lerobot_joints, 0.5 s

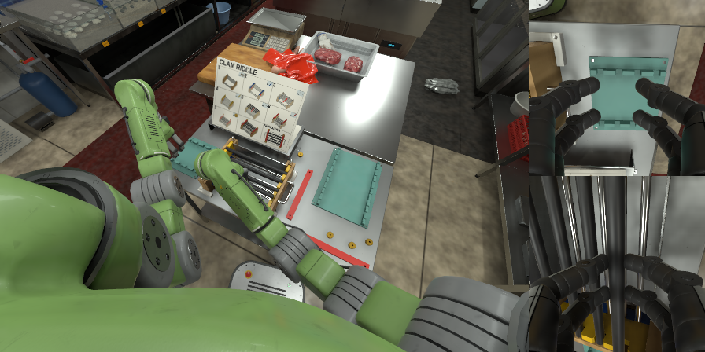R joints -57 16 27 68 114 129 19, 428 195 113, 34 -8 -94, -91 22 -35, 10, tips 19 -13 146, 18 13 145, -18 13 146, -18 -13 146. L joints 36 5 68 36 126 140 -14, 478 482 167, 0 0 -100, 24 97 0, 34, tips 18 25 147, 18 -25 147, -18 -24 146, -18 25 147. Torso joints 759. Base. Head 13 60. Camera 98 19 781, 49 11 -87, 23 -97 0
{"right_j1.pos": -57.5, "right_j2.pos": 16.3, "right_j3.pos": 26.6, "right_j4.pos": 67.5, "right_j5.pos": 114.2, "right_j6.pos": 128.8, "right_j7.pos": 19.2, "right_grip.pos": 8, "right_thumb_x.pos": 18.6, "right_thumb_y.pos": -13.1, "right_thumb_z.pos": 145.8, "right_index_x.pos": 18.4, "right_index_y.pos": 13.0, "right_index_z.pos": 145.5, "right_middle_x.pos": -18.4, "right_middle_y.pos": 12.9, "right_middle_z.pos": 145.7, "right_ring_x.pos": -18.4, "right_ring_y.pos": -13.1, "right_ring_z.pos": 145.9, "left_j1.pos": 35.6, "left_j2.pos": 5.2, "left_j3.pos": 67.7, "left_j4.pos": 36.3, "left_j5.pos": 125.9, "left_j6.pos": 140.4, "left_j7.pos": -13.7, "left_grip.pos": 27, "left_thumb_x.pos": 18.4, "left_thumb_y.pos": 25.1, "left_thumb_z.pos": 147.0, "left_index_x.pos": 18.4, "left_index_y.pos": -24.5, "left_index_z.pos": 146.6, "left_middle_x.pos": -18.4, "left_middle_y.pos": -24.5, "left_middle_z.pos": 146.5, "left_ring_x.pos": -18.4, "left_ring_y.pos": 25.2, "left_ring_z.pos": 146.7, "t1.pos": 759.0, "forward.pos": 0.0, "left.pos": 0.0, "turn_left.pos": 0.0, "pan.pos": 13.1, "tilt.pos": 59.9}

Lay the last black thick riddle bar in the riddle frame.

{"right_j1.pos": -57.5, "right_j2.pos": 16.7, "right_j3.pos": 23.4, "right_j4.pos": 67.2, "right_j5.pos": 117.3, "right_j6.pos": 124.1, "right_j7.pos": 23.3, "right_grip.pos": 0, "right_thumb_x.pos": 18.6, "right_thumb_y.pos": -1.3, "right_thumb_z.pos": 140.8, "right_index_x.pos": 18.4, "right_index_y.pos": -3.0, "right_index_z.pos": 137.8, "right_middle_x.pos": -18.4, "right_middle_y.pos": -4.1, "right_middle_z.pos": 137.9, "right_ring_x.pos": -18.4, "right_ring_y.pos": 4.9, "right_ring_z.pos": 137.9, "left_j1.pos": 35.6, "left_j2.pos": 5.2, "left_j3.pos": 67.6, "left_j4.pos": 36.3, "left_j5.pos": 125.9, "left_j6.pos": 140.4, "left_j7.pos": -13.7, "left_grip.pos": 27, "left_thumb_x.pos": 18.4, "left_thumb_y.pos": 24.5, "left_thumb_z.pos": 146.6, "left_index_x.pos": 18.4, "left_index_y.pos": -25.2, "left_index_z.pos": 146.7, "left_middle_x.pos": -18.4, "left_middle_y.pos": -25.2, "left_middle_z.pos": 146.6, "left_ring_x.pos": -18.4, "left_ring_y.pos": 25.5, "left_ring_z.pos": 146.8, "t1.pos": 759.1, "forward.pos": 0.1, "left.pos": 0.0, "turn_left.pos": 0.0, "pan.pos": 13.0, "tilt.pos": 59.7}
